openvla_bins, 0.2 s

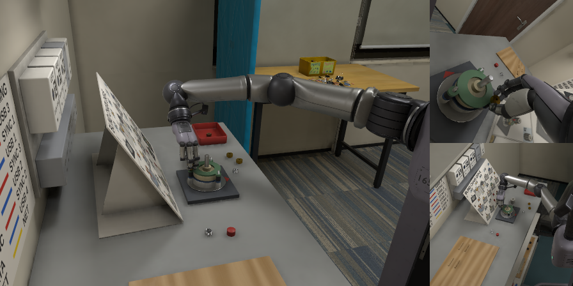R -65 57 962, 1 95 32, 31 31 -90, 14, tips 13 25 105, 21 52 105, 5 51 106, -8 34 55. Base. Camera 546, 4 -90 -43

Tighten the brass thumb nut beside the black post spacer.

128 128 128 126 184 155 0 129 140 124 127 124 127 128 122 126 128 128 126 128 128 128
